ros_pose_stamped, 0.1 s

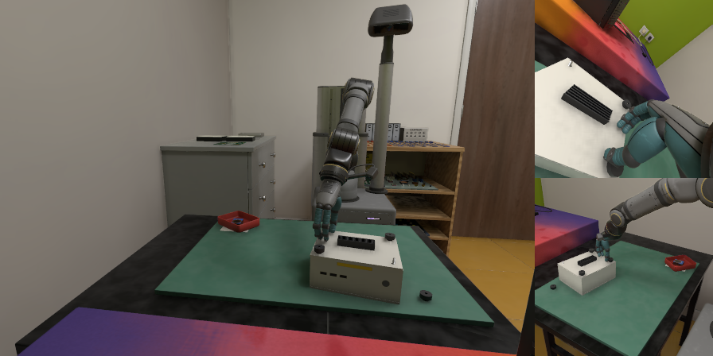R 569 -52 759, -1 0 -100, 91 -40 -1, 35, tips 14 14 105, 20 61 105, 6 61 105. Base. Camera 1182 -65 1010, -96 -19 -21, -20 98 0
pose: {position: {x: 0.5691, y: -0.0517, z: 0.7594}, orientation: {x: -0.838, y: -0.546, z: 0.004, w: 0.003}}
gripper: {position: 0.0347}
thumb: {thumb_x: 0.0143, thumb_y: 0.0141, thumb_z: 0.1047}
index: {index_x: 0.0201, index_y: 0.0614, index_z: 0.1052}
middle: {middle_x: 0.0059, middle_y: 0.0613, middle_z: 0.1051}
base: {forward: 0.0000, left: 0.0000, turn_left: 0.000}

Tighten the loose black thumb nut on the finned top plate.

pose: {position: {x: 0.5676, y: -0.0747, z: 0.7591}, orientation: {x: -0.838, y: -0.546, z: 0.003, w: 0.003}}
gripper: {position: 0.0310}
thumb: {thumb_x: 0.0137, thumb_y: 0.0172, thumb_z: 0.1046}
index: {index_x: 0.0200, index_y: 0.0615, index_z: 0.1052}
base: {forward: 0.0001, left: -0.0001, turn_left: 0.000}
